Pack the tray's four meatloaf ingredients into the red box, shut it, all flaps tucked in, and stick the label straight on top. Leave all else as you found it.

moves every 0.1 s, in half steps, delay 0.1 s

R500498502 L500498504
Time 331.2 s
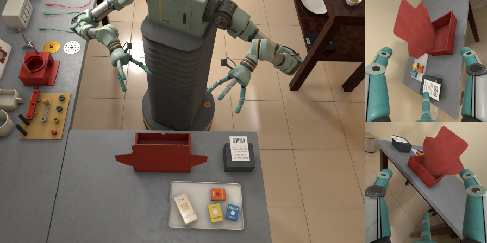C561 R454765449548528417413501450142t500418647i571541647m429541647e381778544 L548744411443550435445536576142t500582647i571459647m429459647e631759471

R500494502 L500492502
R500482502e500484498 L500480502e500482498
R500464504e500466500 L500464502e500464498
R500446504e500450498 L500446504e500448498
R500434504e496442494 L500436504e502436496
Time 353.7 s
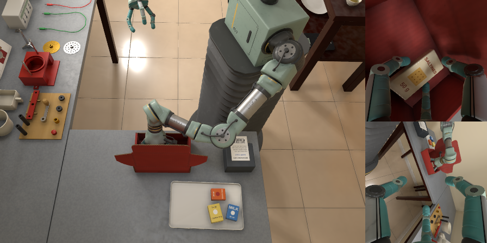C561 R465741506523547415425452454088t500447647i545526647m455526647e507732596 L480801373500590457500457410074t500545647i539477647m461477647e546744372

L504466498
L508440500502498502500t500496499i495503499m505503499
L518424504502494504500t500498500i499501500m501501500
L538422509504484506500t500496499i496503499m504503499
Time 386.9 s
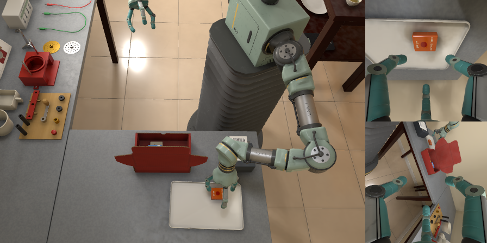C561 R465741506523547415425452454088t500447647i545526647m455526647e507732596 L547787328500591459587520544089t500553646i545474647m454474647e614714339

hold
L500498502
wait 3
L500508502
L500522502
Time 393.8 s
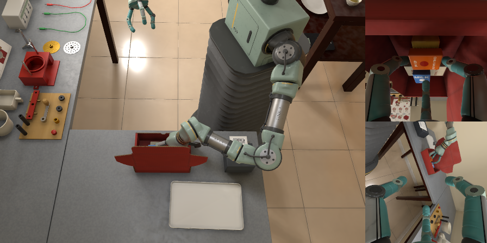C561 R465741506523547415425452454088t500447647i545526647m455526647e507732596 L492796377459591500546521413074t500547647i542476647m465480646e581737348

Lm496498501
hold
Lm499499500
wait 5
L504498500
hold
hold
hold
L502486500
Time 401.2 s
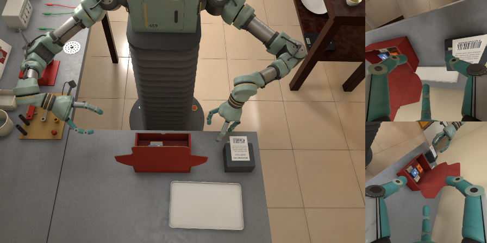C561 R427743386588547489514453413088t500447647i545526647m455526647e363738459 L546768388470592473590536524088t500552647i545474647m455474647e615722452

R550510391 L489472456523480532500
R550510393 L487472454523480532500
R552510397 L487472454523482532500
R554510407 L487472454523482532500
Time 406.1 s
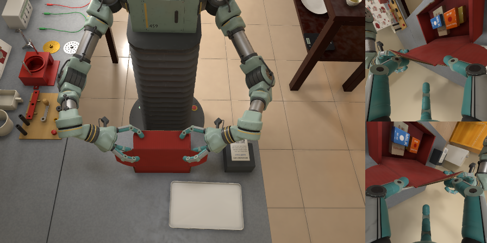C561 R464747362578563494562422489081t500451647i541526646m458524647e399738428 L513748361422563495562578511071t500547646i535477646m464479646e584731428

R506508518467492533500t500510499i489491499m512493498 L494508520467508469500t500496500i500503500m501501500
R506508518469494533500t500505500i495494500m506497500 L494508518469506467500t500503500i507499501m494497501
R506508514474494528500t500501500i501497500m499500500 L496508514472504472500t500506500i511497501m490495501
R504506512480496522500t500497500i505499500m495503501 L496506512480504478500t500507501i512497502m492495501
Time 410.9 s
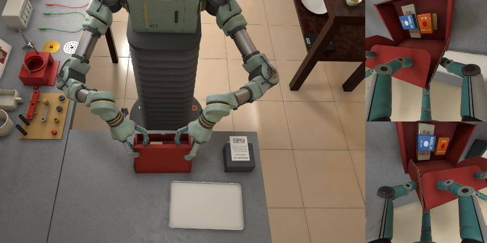C561 R465759366541586470579450464045t500469647i528516646m475515646e398740430 L512760365460587471580549535062t500540647i534481646m466481646e586728428

R504502514496482474500t500501500i499500500 L496498516496516528500
R504504518495476464500t500499500i501501500 L496500522495522538500
R506504520493476462500t500497500i502502500m498501500 L494500524495524538500
R506506524489478464500t500496500i503503500m496502500 L496504528491524536500
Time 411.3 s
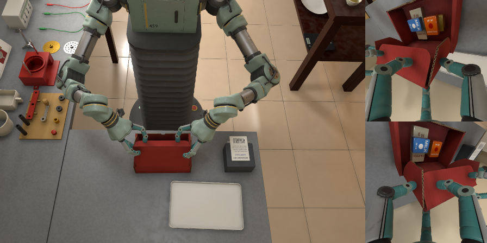C561 R465760368556579474574438473046t500468647i529516646m475515646e396744433 L511760367444578474574562527063t500540647i534481646m466480646e589733431

R505510530483478470500t500501500i500501500m499501500 L497508530483522532500
R505518538472482480500t500495500i505503500m494504500 L499516538474518522500
R507522544464484487500t500495500i503502500e501572564 L499522544466514513500i499500500
R507528548460488495500t500494501i502501501m495503501e507576570 L499528548460512505500t500495499i495503499m505503499
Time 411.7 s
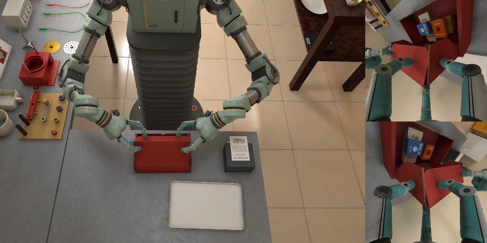C561 R465761373570566473566425489055t500464646i532518646m471517646e393753442 L511761373429565474565575510063t500540647i534481646m466480646e594742440

R505530546458490501500t500498501 L497530546458510501500t500493499i492504499m507504499
R503534544456492505500m499500501 L497532542456508495500
R501536538456492507500 L497534540456506493500t500500501i502499501m498499501
R501530532462494507500t500501500 L497530534462504493500
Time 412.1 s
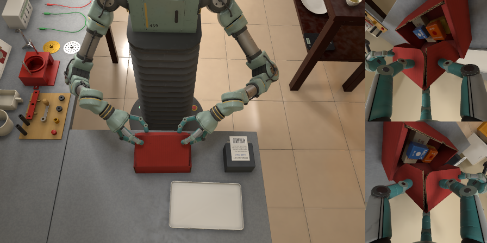C561 R466767380572558461567427513061t500460647i533519647m468519647e393766455 L511767380428558462566574486053t500536646i529481646m472484645e598752451

R502524526472496506500t500502500 L500524526472502496500i505500501
R502512516484498502500 L500514514484502498500
Rt500503500 Li502501500
R500498502496500500500t500504500 Lt500500499
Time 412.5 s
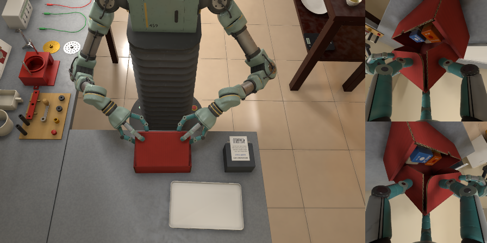C561 R466771384571554454568432525061t500460647i533519647m467519647e394773465 L511771384428553455568569474060t500538647i534480647m468481646e599759460

Rt500504499
Rt500504499 L498498502
Rt500504499i499499500m500500499
R502498502i498499499m502499499 L498498504498500500500i499501499m501501500
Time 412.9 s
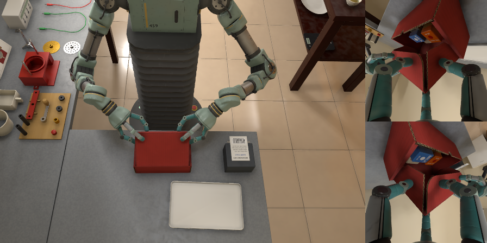C561 R465771384571553453568432526061t500461647i533519647m467519647e394774466 L511771384428553455568569473061t500538646i534480647m468481646e599759460

R500504504494498502500t500506498i494496498m507496498 L498504506492498498500t500496500i494503499m506503499e490518510
R500510506486498506500t500507498i492495498m509495498 L498512512486496494500t500494499i492504498m508504498
R500522512476500512500i493495499 L498522518476494490500m507504498
R500528516470500515500i495497499e531536551 L498528520470494485500t500494499i494503499m507504498
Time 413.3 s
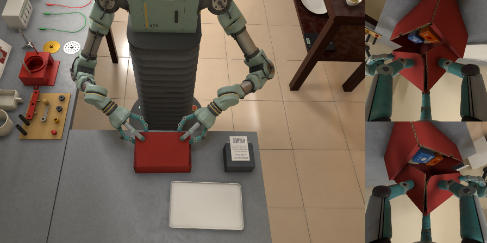C561 R465773384570552451570435530054t500464646i529517646m470518646e395775467 L511773384430552451570565471054t500537646i530483646m470482646e598761462

R500534520470498519500m505495499e529536553 L500534522468498481500t500493499i496503499m508506498
R498536518474496524500 L502534520472502478500
R494530518486492526500t500505499i496498499m505496499 L506530520486508474500i496503499
R492520518500490528500t500504500i498499500m503498500 L508520518500510472500t500497499i498502500m504503499
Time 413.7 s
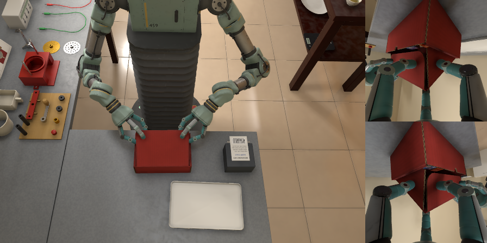C561 R465779387564551443576450542049t500465646i527516645m473516646e399781476 L511779388437550441577550460047t500533646i527485645m474484645e596767470

R488510518514488528500t500501500i499500500m501500500 L512510518514512472500t500499500i500499500m500501500
R486504518524488526500t500498500i501500500m499501500 L514504518522512472500t500502500i501499500m499499500
R482502518528488526500t500495500i502501500m498502500 L516502518526512472500t500504501i502498500m498498500
R484508520528488524500t500499500i501500500m501500500 L516506520528512474500t500502500i501500500m501499500
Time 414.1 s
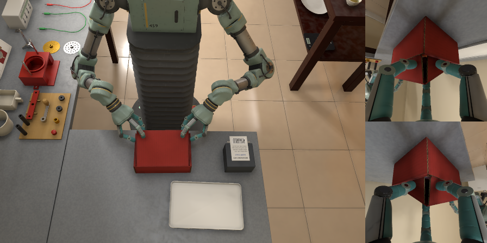C561 R463782390558566452581460544049t500466645i526516645m471516646e394776471 L513782391443566451582540458047t500532645i526485645m472484646e599763465

R486524520522488520500t500499500i501501500m501500499e485470464 L512524520524512480500t500502500i502499500m500499499
R490542520518488514500t500499500i503502500m499501499e498492488 L508542520518512486500t500504500i504498500m498498499
R494548516 L504548516510508492500
R498542512506496504500 L502542510
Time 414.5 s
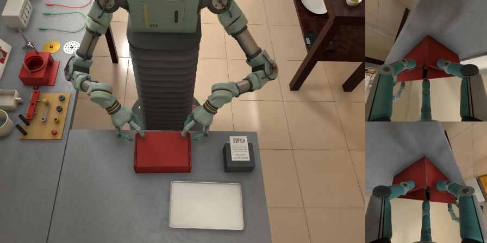C561 R460787394553578466582464545054t500464645i529517645m469518646e390770464 L516787394448578465583536458054t500535646i529483645m469482645e600756458

R500526506t500499500 L500524506m500499500
Rm503500500
hold
Rm504500500
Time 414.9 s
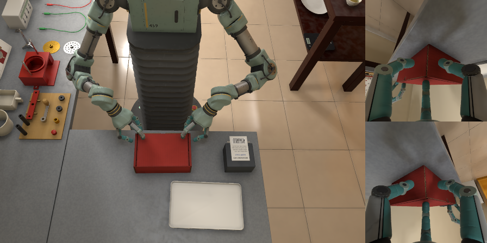C561 R460792394552579468582465545057t500463645i530518645m467518646e391772466 L516792395449579466583536457057t500537646i531482645m468481645e599758460

Lm501501500
Rm505500499
hold
Rm505499499
Rm505499500 L500498500
Rm506499500
hold
Rm506499499 Lm500500501
L500496502t500501501i502499501m499499501
Lm498499501
R500494504m506498499 L502492504t500501501
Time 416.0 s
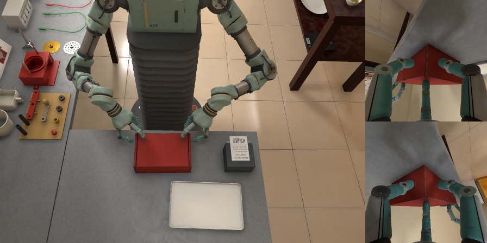C561 R460792394552579468582464545056t500463645i530518645m469519646e391772466 L516792395449579466583536457058t500538646i532482646m468481646e599758459

R500484504 L504486506t500501500
R500466502 L516476510498498500500t500492500i493504500m507504500
R500446500i502501500m499500500 L530468513496492502500t500488500i490506500m510506500
R502438494500496502500t500506501i495497501m504496501 L550470517492484506500t500488500m510506500
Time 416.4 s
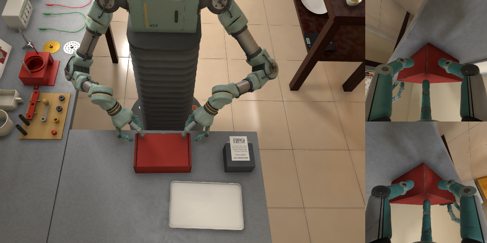C561 R460789394552579468582464545053t500463645i530518645m474517645e390771465 L517789396449579465584535458054t500535647i530483646m470482646e600757460

R508440484500490502500t500510501i492495501m507494501 L564480517488474510500t500498500i498501500m502502500e547498571
R513454470500482504500t500510501m507495501 L576494519484468512500t500495498i493504498m507504498e546506593
R519468456498474504500t500509500i492495500m503498500 L582502517480464512500t500499500i500500501m501500500
R521480446498470506500t500505500i496498500m502499500e539472435 L584506517480464512500t500495499i496502499m505503499
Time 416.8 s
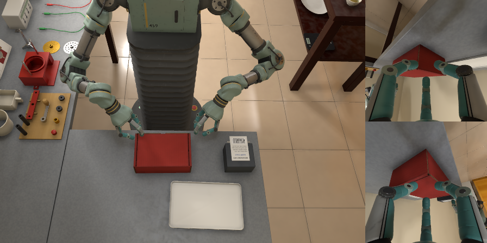C561 R461779391553580472579466551037t500473647i524514646m479512646e388764456 L529786398451572451587538469036t500526646i522487646m478487646e609756471

R523484442498468506500t500501500i500499500m500499500e545472433 L584506515480464514500t500494499i494504498m507504498
R521486442498468508500t500505498i494496497m508495497e549468433 L584508513480464514500t500500501i499501500m500501500
R521486442498466508500t500501500i499499500m501499500 L584510511480462514500t500498499i496502499m503502499
R521484444498468508500t500505499i493497498m506497498 L582508511480462512500t500503501i503498502m497498502
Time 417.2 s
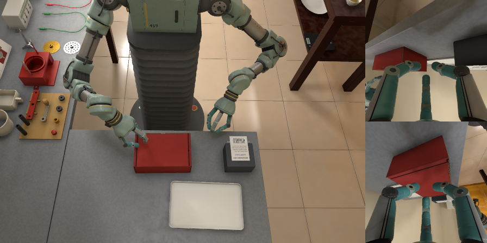C561 R466777380554582482568470566027t500478646i520511645m482510645e395759444 L545788400459561432589542484027t500523646i519489645m482490645e615755490

R521484446498468506500t500509496i489494495m510494495 L582506509480462512500
R517486454498474506500t500499501i501501501m497502501 L582506505480464512500t500502501
R513490466498480504500 L580506503480464512500
R506494480500488504500 L568506501484470510500
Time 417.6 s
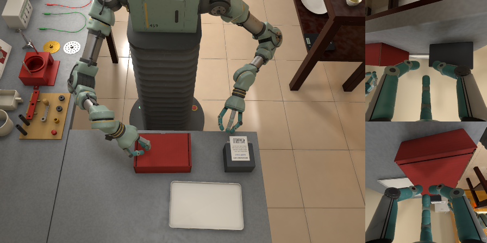C561 R470775371553584491556473579017t500482645i514508644m487508644e404751434 L561789401473549417588548499032t500524646i521488647m480488647e614758508

R502494492 L550504503488476506500
L530500503492486504500
L512498502
hold
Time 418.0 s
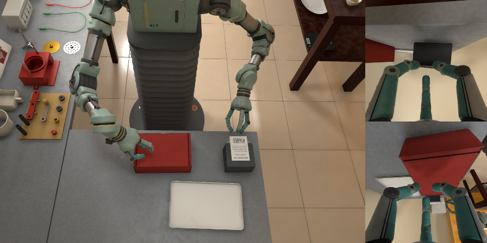C561 R471774369552585494553473581029t500478647i519511646m480511646e407748431 L570790401482542411585552507032t500524646i521488647m480488647e608763518

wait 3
R498498502
R496498500
hold
hold
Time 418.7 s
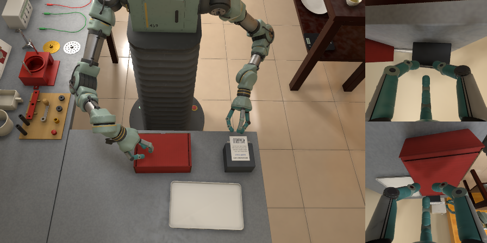C561 R470775369552585494553473581029t500478647i519511646m480511646e407748431 L570790401482542411585552507032t500524646i521488647m480488647e608764518

hold
L498498496
L498498488
L496500476
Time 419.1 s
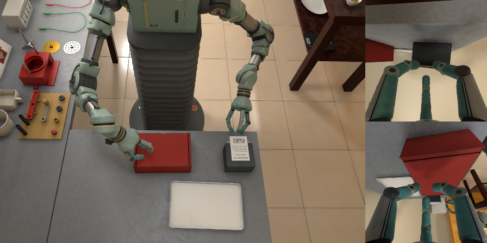C561 R470774369552585493553473581029t500478647i519511646m480511646e407748430 L570790400482542411585552507032t500524646i521488647m480488647e608764518

L497500470
L499500468
L498500472
L498500480
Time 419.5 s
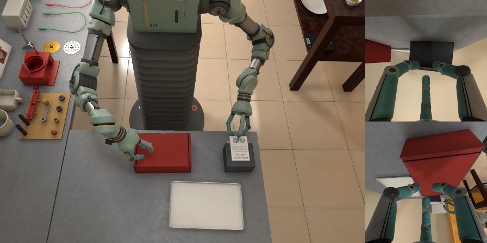C561 R470775368552585493553473581029t500478647i519511646m480511646e407748430 L570791394482542411585552507032t500524646i521488647m480488647e608765513

L498498488
hold
hold
hold
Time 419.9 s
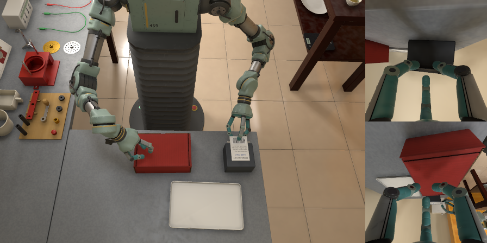C561 R470774369552585493553473581029t500478647i519511646m480511646e407748431 L570791392482542411585552507032t500524646i521488647m480488647e608766510

Lt500495500i496502500m504503500
hold
Lt500495500i495503500m504503500
Lt500495500i495503500m505503500
Lt500495500i496503500m505502500
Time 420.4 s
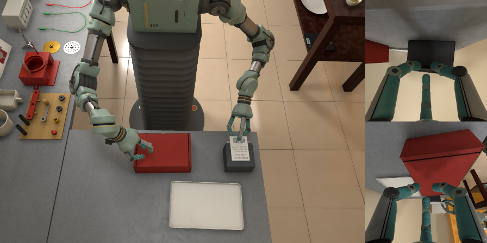C561 R470775368552585493553473581029t500478647i519511646m480511646e407748431 L570791392482542411585552507023t500519646i517490647m483491647e608766510

Lt500495500i495503500m505502500
Lt500495500i495503500m505503500
Lt500495500i495503500m505503500
Lt500495500i495503500m505503500
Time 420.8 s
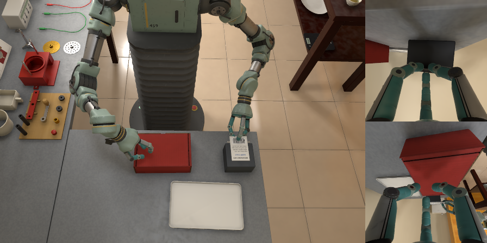C561 R470774368552585493553473581029t500478647i519511646m480511646e407748431 L570791392482542411585552507009t500512647i511494647m489494647e608766510

Lt500495500i495503500m505503500
Lt500495500i494503499m501501499
L498498502t500501500i494503499
Lt500494496i491505494m510506494
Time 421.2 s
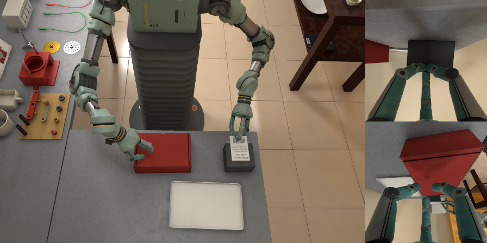C561 R470774369552585493553474581029t500478647i519511646m480511646e407748431 L570791392482541411585552507005t500510648i509495648m490494648e608765510

Lt500488493i485508489m518510489
Lt500487493i485507490m519511489
Li486507491m517510490
Lt500487493i485508489m518512488
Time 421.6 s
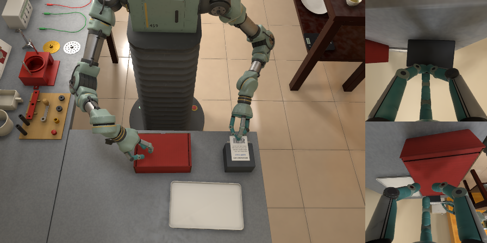C561 R470775368552585493553473581029t500478647i519511646m480511646e407748430 L570791392482541411585552507000t500508646i506498646m492495647e608766510

Lt500486492i483509487m520513486
Li482510486m521513485
hold
Lt500486492
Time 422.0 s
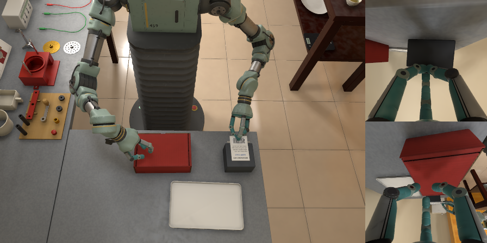C561 R470774368552585493553473581029t500478647i519511646m480511646e407748431 L570790392482541411585552507000t500507646i506498645m492495647e608766510

Li482509487
L498496504
L498490504
L498476504e500500494
L496460504e504496492
